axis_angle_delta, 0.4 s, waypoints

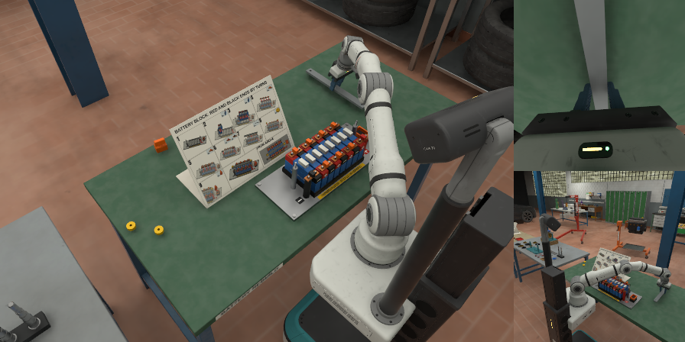R 643 -515 35, 21 -1 -98, 8 100 0, 30. Base. Camera -139 691 1117, 47 -44 -76, -69 -72 -1

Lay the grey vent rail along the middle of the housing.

position: -6.8 6.1 8.0; rotation: -0.05 0.11 0.99 18.5; gripper: 2.0
base: 0.0 0.0 0.0
